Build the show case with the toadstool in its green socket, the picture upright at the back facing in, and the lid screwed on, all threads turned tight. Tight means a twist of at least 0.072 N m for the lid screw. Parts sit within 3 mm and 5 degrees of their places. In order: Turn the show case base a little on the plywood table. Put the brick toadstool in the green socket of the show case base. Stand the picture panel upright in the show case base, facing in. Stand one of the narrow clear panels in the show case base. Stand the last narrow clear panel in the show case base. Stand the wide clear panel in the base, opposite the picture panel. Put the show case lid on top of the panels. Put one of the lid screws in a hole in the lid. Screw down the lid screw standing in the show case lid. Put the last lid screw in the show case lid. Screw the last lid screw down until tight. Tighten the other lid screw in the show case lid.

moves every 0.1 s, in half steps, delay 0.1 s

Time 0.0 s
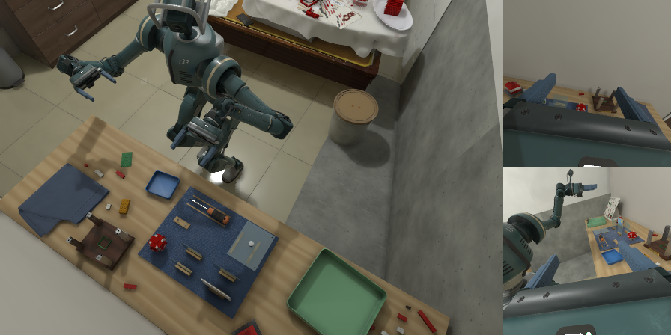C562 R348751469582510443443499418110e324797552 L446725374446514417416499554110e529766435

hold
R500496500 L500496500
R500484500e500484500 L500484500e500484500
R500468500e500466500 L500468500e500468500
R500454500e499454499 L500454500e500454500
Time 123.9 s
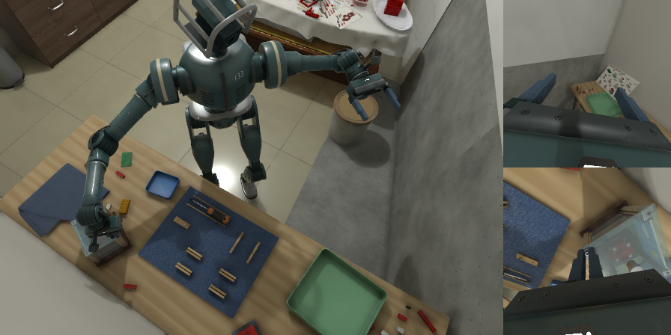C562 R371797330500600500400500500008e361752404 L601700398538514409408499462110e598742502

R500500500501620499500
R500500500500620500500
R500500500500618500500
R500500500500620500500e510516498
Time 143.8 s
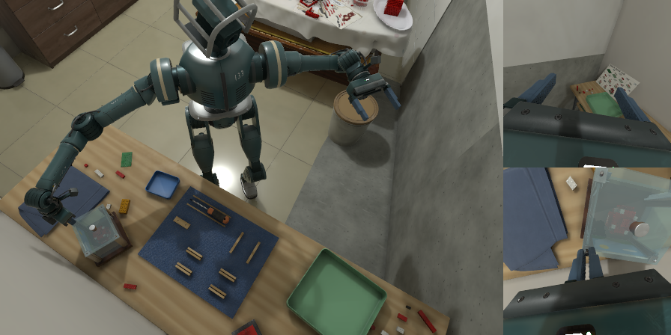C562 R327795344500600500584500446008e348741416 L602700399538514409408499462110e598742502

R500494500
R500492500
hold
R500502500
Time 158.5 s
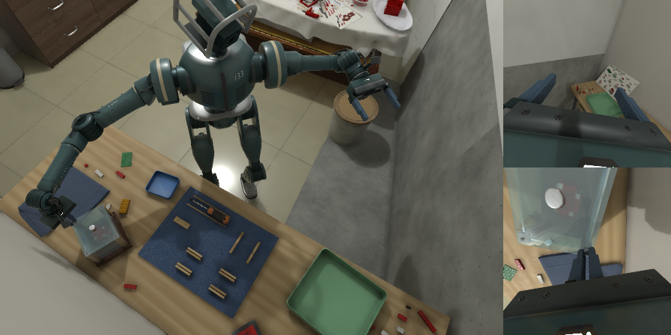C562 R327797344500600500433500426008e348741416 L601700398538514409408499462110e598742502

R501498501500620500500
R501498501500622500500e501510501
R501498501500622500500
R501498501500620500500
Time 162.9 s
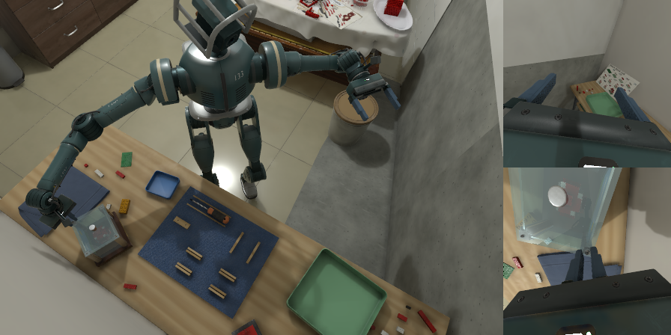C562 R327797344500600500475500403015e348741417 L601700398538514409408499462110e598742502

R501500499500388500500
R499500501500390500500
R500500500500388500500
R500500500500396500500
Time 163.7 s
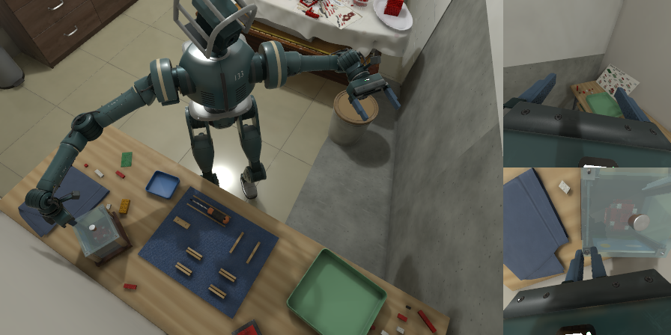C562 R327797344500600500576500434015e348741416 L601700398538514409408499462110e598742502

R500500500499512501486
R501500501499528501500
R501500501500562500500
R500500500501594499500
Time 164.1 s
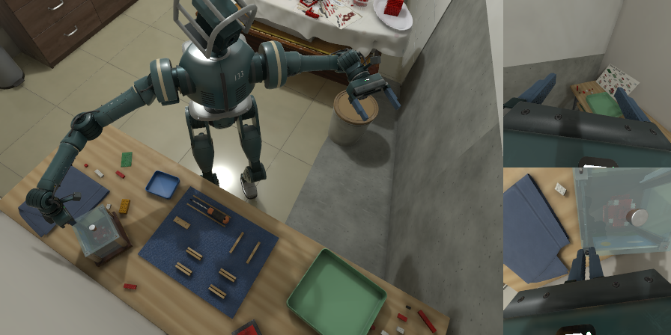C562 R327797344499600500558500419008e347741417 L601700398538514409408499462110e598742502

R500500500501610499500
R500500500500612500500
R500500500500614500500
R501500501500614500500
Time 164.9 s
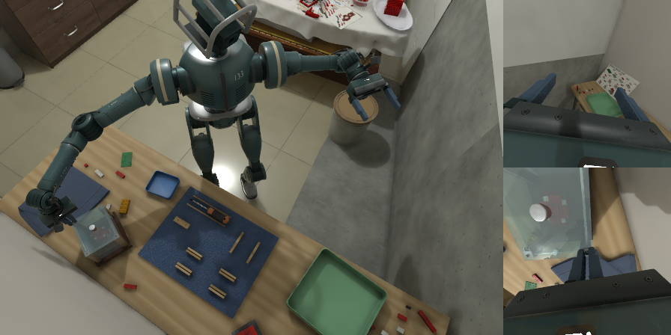C562 R327797344499600499415499447008e348742417 L601700398538514409408499462110e598742502

R501500501501614499500
R501500501501612499500e504508498
R501500501501612499500
R501498501501614499500
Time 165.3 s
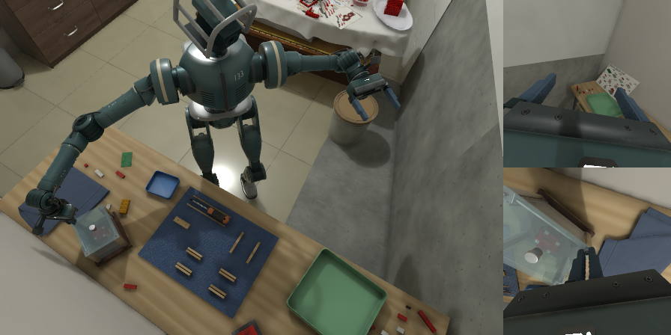C562 R327797344499600500404499527008e348743416 L601700398538514409408499462110e598742502

R503498503499614499500
R503498503499614499500
R501498501501614499500
R503498500501612499500
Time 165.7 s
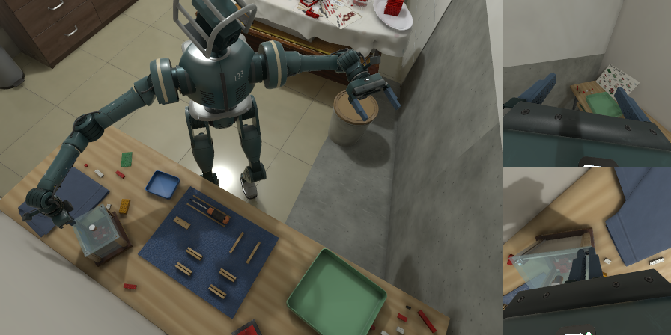C562 R327797344500600500456500590008e348743417 L601700398538514409408499462110e598742502

R503498500500612500500
R503498500499612499500
R503498500499614499500
R501498499499614499500
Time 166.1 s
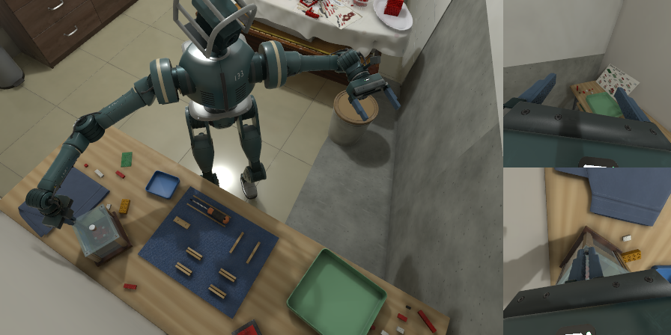C562 R327797344499600500535500594008e348744417 L601700398538514409408499462110e598742502

R501498499499614499500
R503498497499612499500
R503498497499612499500e504510496
R501498499500606497500
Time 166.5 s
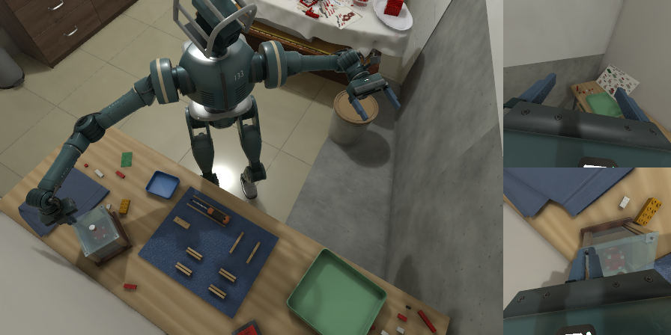C562 R327797344499600500593501537008e349745417 L601700398538514409408499462110e598742502

R501498499500568497500
R501498499500526500500
hold
hold
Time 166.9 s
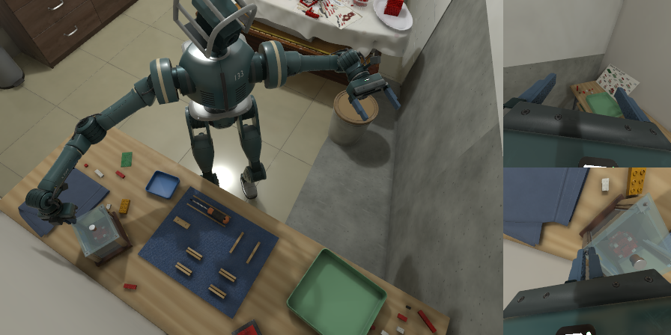C562 R327797344499600501600500507008e349746416 L601700398538514409408499462110e598742502

R501498499499486499510
R501498499499470499507
R501498499500436500500
R500500500501402501500
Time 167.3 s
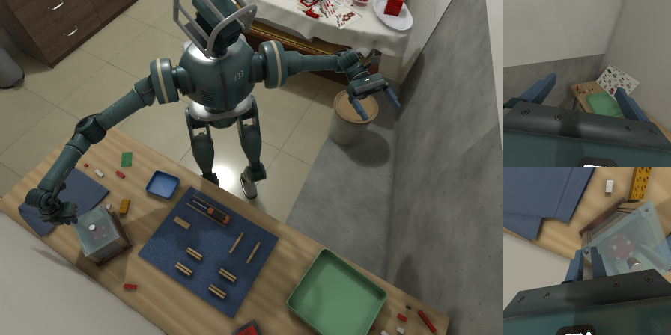C562 R328797344500600500595500531015e349745416 L602700398538514409408499462110e598742502

R499500501500386500500
R499500501500384500500
R500500500499384501500
R500500500499384501500
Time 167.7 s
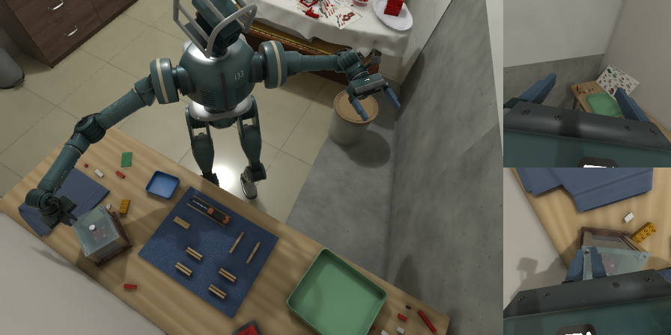C562 R328797344500600500541500591015e349744416 L601700398538514409408499462110e598742502

R499500501500384500500
R500500500500384500500
R501500499500384500500
R500500500499382501500
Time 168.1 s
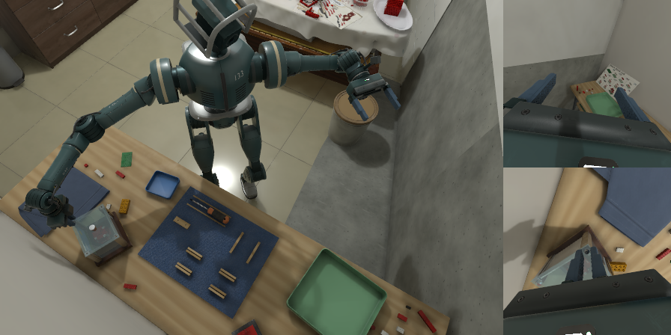C562 R327797344500600500458500591015e348743416 L602700398538514409408499462110e598742502

R500500500499384501500
R500500500500384500500
R500500500500384500500
R500502500500384503500
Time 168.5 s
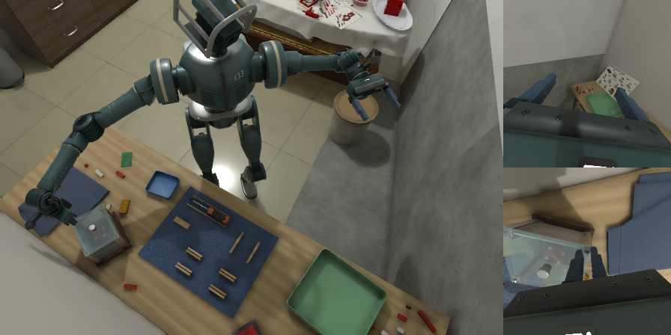C562 R328797344500600500404500529015e348743416 L602700398538514409408499462110e598742502

R499500501499382501500
R500498500500384500500
R500500500500384500500
R501500499500384500500
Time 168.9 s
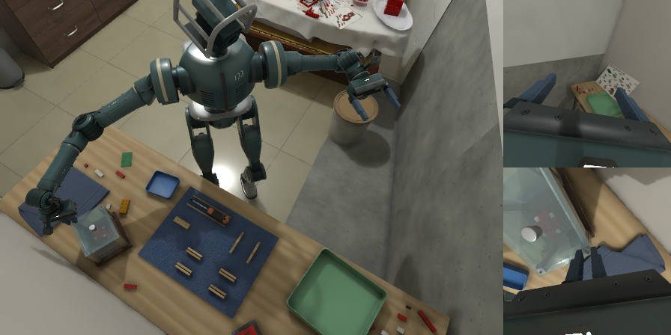C562 R328797344500600500415500447015e348742417 L601700398538514409408499462110e598742502

R500500500500382500500
R500500500501382501500
R500500500499384501500
R500500500500384500500
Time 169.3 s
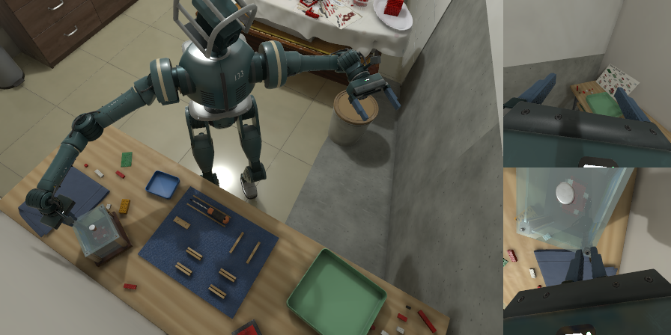C562 R328797344500600500485500401015e348741417 L602700398538514409408499462110e598742502

R499500501500384500500
R501500499500384500500
R500502500499384501500
R500504500500392500500
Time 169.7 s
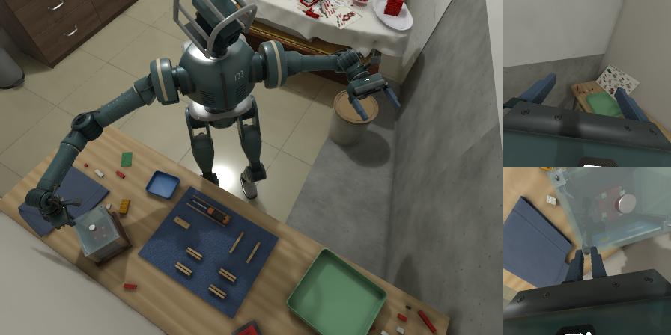C562 R328797344500600500564500423015e348741417 L602700398538514409408499462110e598742502

R499504501501430501500
hold
R500500500500496500500
hold
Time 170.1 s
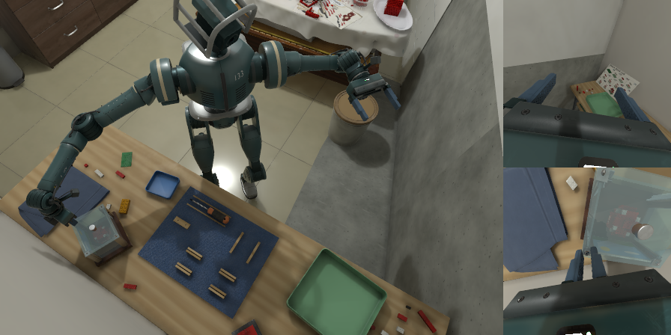C562 R327797344500600500585501447015e348741417 L602700398538514409408499462110e598742502

hold
R500500500500500500485
hold
hold
hold
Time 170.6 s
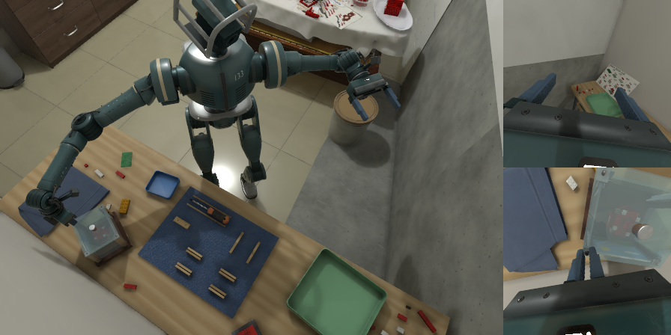C562 R327797344500600500585500447008e348741417 L601700398538514409408499462110e598742502

R501500499500508500500
R501502499500548500500
R500504497500590500500
R499506499500610500500
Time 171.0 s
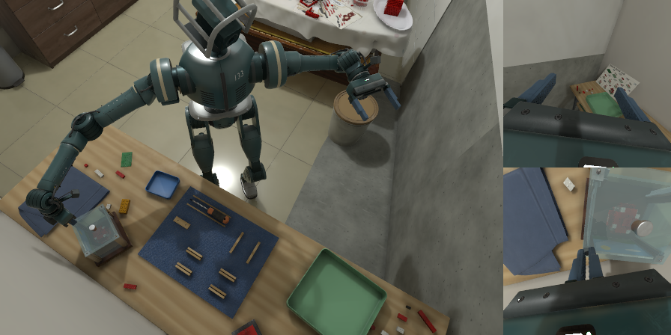C562 R327797344500600501570501429008e348741416 L601700398538514409408499462110e598742502

R499506499499616499500
R499504499499616499500
R499504499500616500500
R499504499500618500500
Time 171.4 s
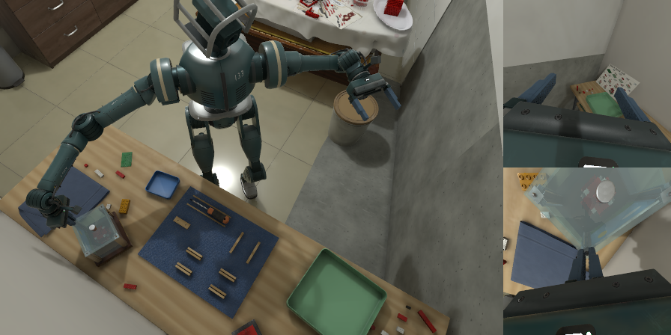C562 R327797344500600500494500400008e348741416 L602700398538514409408499462110e598742502

R499504499500616500500
R500504500500616500500
R500504500500616500500
R499504501500616500500
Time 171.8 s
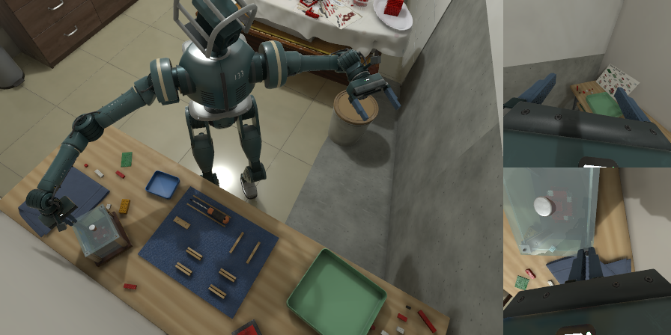C562 R327797344499600500421500438008e348742416 L602700398538514409408499462110e598742502

R499504501499618499500
R500504500499616499500
R500504500501616499500
R500504500501616499500e505512497
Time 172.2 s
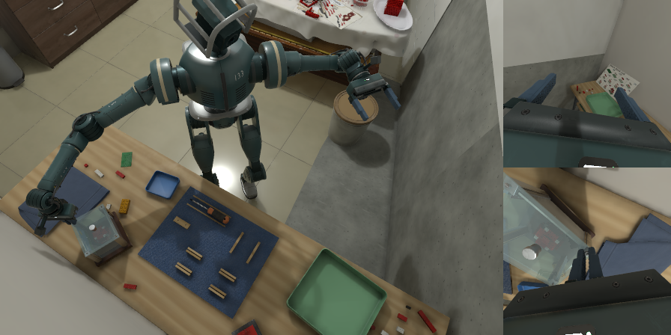C562 R327797344500600500402500519008e348742416 L602700398538514409408499462110e598742502

R501504501501612499500
R501504501501598499500
R501504501501582499500
R501504501500574500500
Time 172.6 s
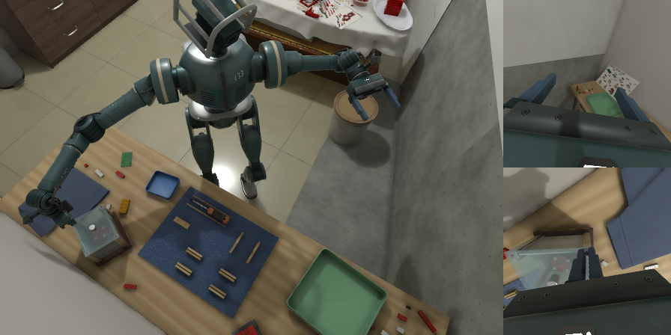C562 R327797344500600500442499581008e349744416 L601700398538514409408499462110e598742502

R501504501500572500500
R503504500500570497500
R503504500500570497500
R501504499501570499500
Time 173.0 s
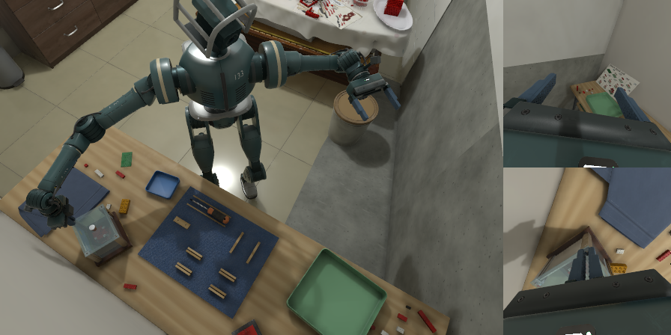C562 R327797344500600500490500600008e349744416 L601700398538514409408499462110e598742502

R501504499500572500500
R501504499500572500500
R501504499499566499500
R501502499499542499500
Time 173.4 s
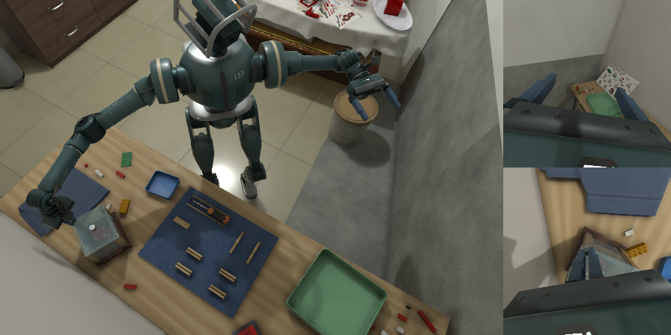C562 R327797344499600501542500591008e349745416 L602700399538514409408499462110e598742502

hold
hold
hold
R501502499500498500510
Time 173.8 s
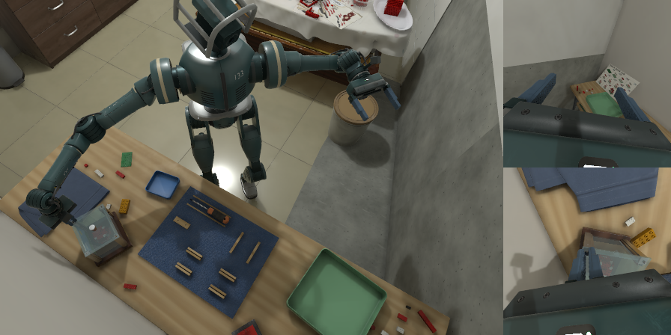C562 R327797344499600500553500585008e349745416 L602700398538514409408499462110e598742502

R501502499500498500507
hold
hold
hold
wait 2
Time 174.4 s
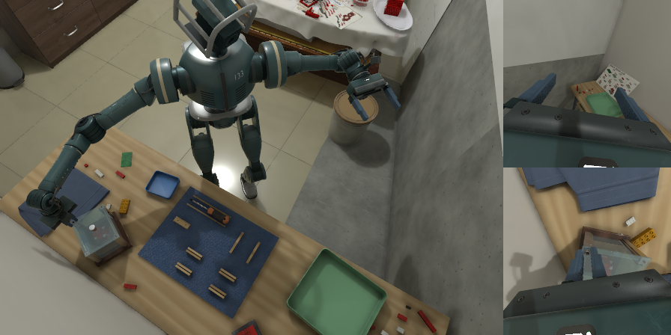C562 R327798344499600500552500585015e349745416 L602700398538514409408499462110e598742502

R500500500500490500500
R500498500500472500500
R500496500500442500500
R500498500500414500500
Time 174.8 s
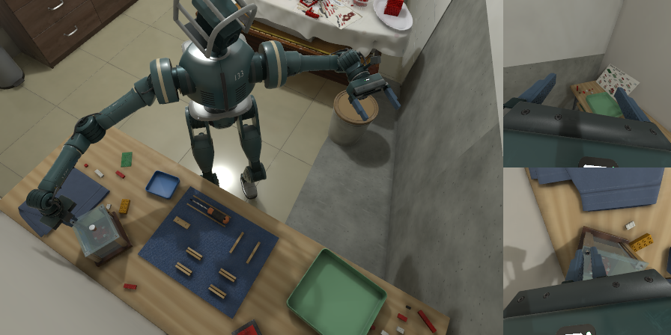C562 R327797344500600500532500595015e349744416 L601700398538514409408499462110e598742502

R500502500500400500500
R500504500500404500500
R500502500500440500500
R500500500500476500500
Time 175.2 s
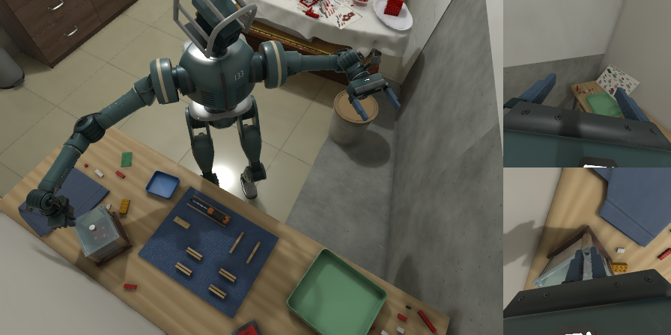C562 R327798344500600500471500596015e349744416 L601700398538514409408499462110e598742502

hold
hold
R500502500500502500485
hold
R500500500
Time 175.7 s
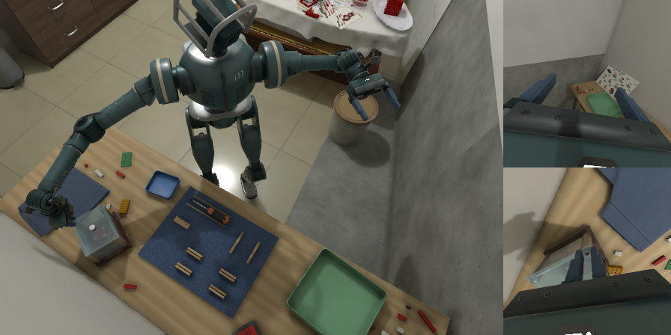C562 R327798344500600500470500595010e349744416 L602700398538514409408499462110e598742502

hold
hold
R500502500500502500500
R500504500500508500500
R500504500500526500500
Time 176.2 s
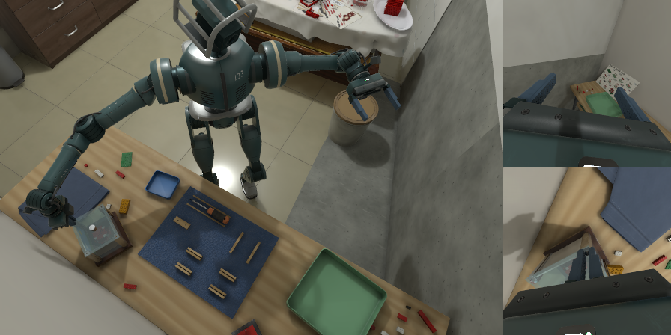C562 R327798344500600500471500596008e349744416 L602700398538514409408499462110e598742502

R500504500500546500500
R500504500500556500500
R500504500500560500500
R500504500500560500500
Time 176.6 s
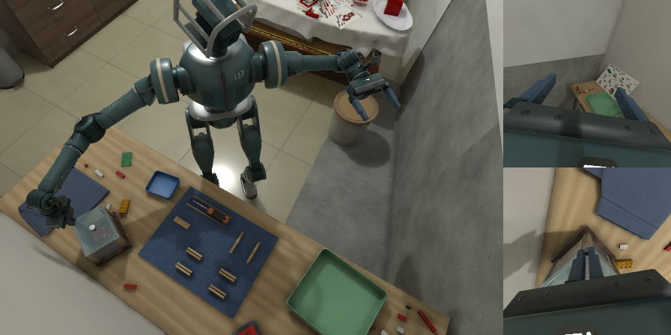C562 R327798344500600500503500600008e349744416 L602700398538514409408499462110e598742502

R500504500500560500500
R500504500500558500500
R500504500500554500500
R500504500500536500500
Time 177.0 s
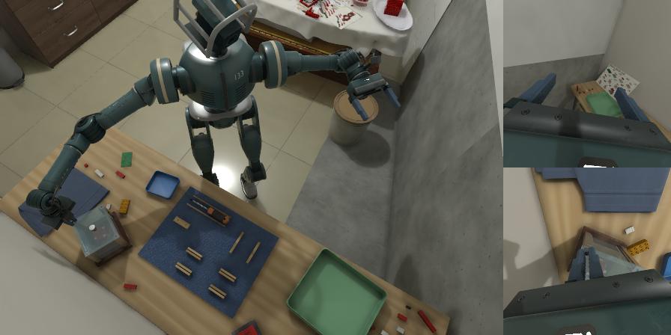C562 R327798344500600501544500590008e349744416 L602700398538514409408499462110e598742502

hold
hold
hold
R500504500500500500510
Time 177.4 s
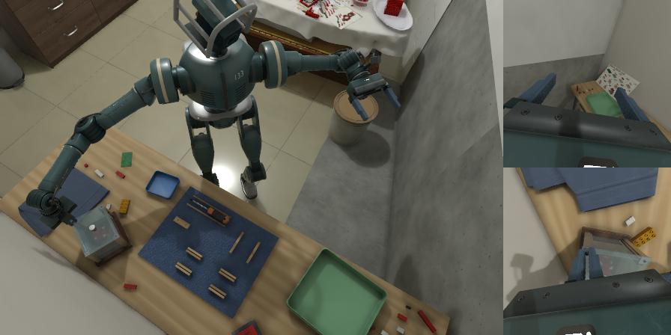C562 R327798344500600501553500584008e349745416 L602700398538514409408499462110e598742502

R500504500500500500507
R500504500
hold
hold
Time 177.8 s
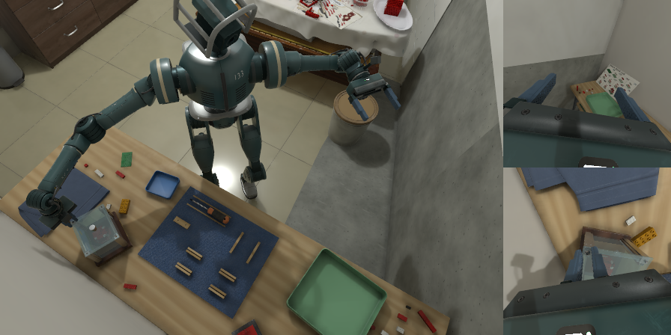C562 R327798344500600500554500584018e349745416 L602700398538514409408499462110e598742502

hold
hold
hold
R500502500500488500500
R500500500500472500500
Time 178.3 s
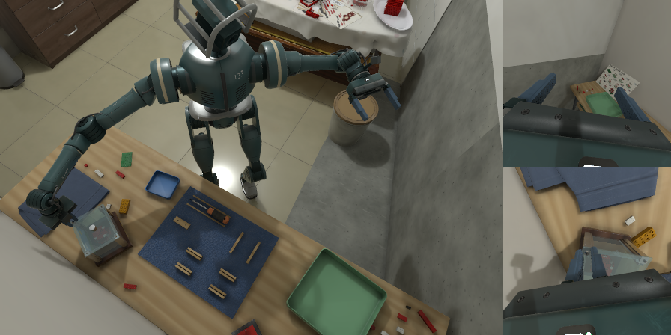C562 R327798344500600501553500585015e349745416 L602700398538514409408499462110e598742502

R499500499500442500500
R497500500499412501500
R500502500499398501500
R500504500500404500500
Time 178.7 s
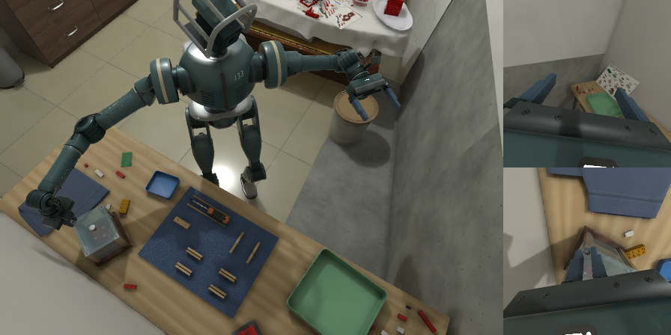C562 R327798344500600500507500600015e349744416 L602700398538514409408499462110e598742502

R500504500500438500500
R497504500500476500500
R497504500
hold
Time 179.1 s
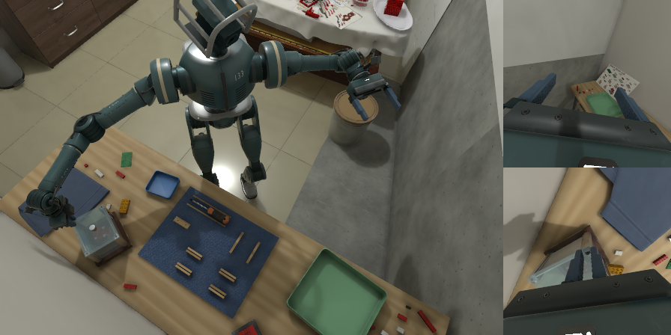C562 R328798344500600500470500595015e349744416 L602700398538514409408499462110e598742502

R499504499500500500485
hold
hold
hold
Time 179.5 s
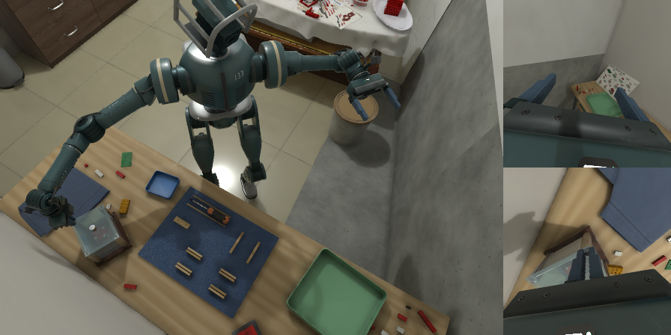C562 R327798344500600500469500595008e349744416 L602700398538514409408499462110e598742502

R500504500
R500504500500504500500
R500504500500510500500
R501504499500528500500
